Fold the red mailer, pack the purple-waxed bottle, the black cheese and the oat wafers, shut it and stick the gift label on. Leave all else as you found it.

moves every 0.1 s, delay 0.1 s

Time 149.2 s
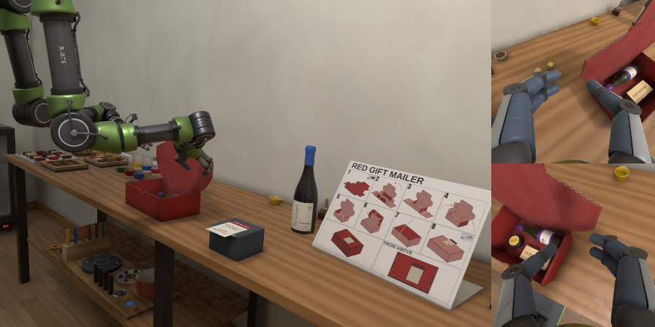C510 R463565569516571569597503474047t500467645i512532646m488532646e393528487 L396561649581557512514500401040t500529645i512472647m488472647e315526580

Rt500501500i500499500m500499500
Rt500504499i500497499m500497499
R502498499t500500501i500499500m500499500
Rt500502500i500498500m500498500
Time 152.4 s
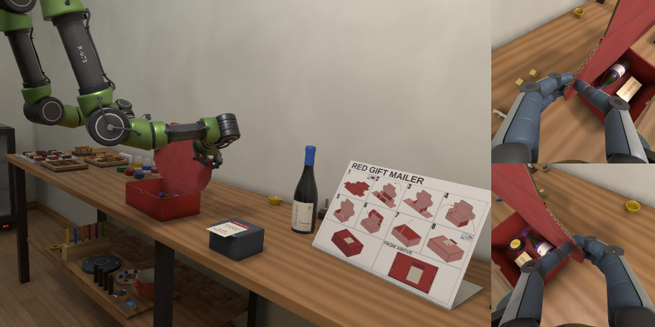C510 R469561580502565576600500498001t500492644i512506646m488515646e409524496 L409561641577564500500500400001t500509642i512494643m488487645e321525584

R494499496500504500500 L496500493500496500500t500489495i500507497
R488499493500508500500i500488494 L493500487500493500500t500489495i500508497m500514495
R481499491500511500500 L490500481500489500500
R476500490500513499500 L489500476500487500500
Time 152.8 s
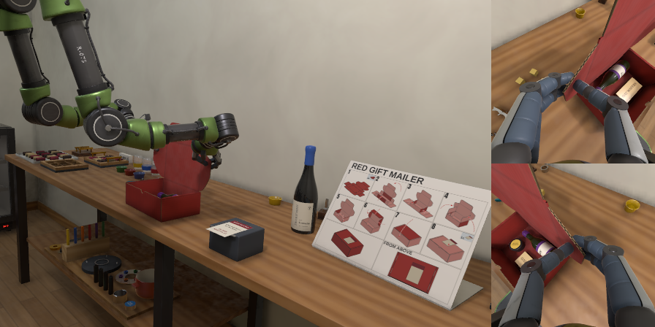C510 R468561579504565576600500495000t500493644i512506646m488515646e407525495 L408561640577564502503500400000t500508642i512494643m488487646e320525582

R471500492500514499500 L491501471500485500500
R468500495500516500500 L494501468500484500500i500509496m500515494
R466501499501516500500t500512493i500486493 L498502466500484500500
R465502503500517500500 L501502465500484500500i500511495m500512495
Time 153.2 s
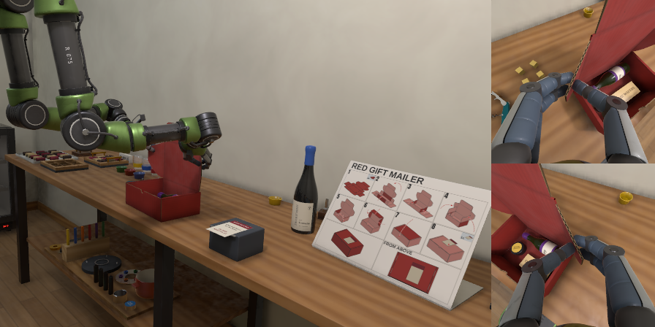C510 R461562576515565574598499480000t500495643i512508646m488513645e394527489 L406561633575565514518500402000t500507642i512494644m488489645e313528570

R466503506500517500500t500512494i500483492m500492497 L505504465500483500500
R468504509500516500500 L507504467499484500500t500490496i500513494m500508497
R476503508500511500500t500513493i500481491m500495498 L506504476499488500500
R485502505i500483493m500497499 Li500515493m500505498
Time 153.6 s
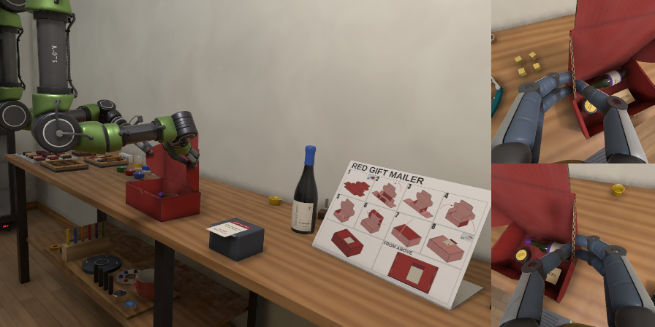C510 R451562577529565570593499462000t500494644i512510646m488509644e382528481 L406562623571565527535501406000t500508643i512491644m488493644e305528559

L502502493t500488494i500515494m500503499
Rm500499500
R497501502
hold
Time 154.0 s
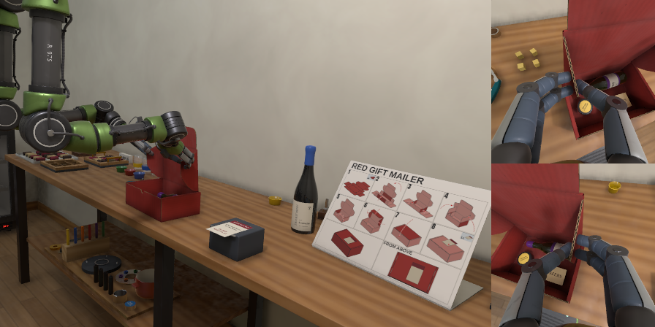C510 R448563578533565568590499456000t500494644i512512646m488508644e378528478 L407562620569565532542500409000t500508644i512490644m488494644e302528556

R496502501 L500503496
R492506497499499501500 L496507492
R486512492 L491513486499501502500m500502499
R482518489498499501500 L487519482
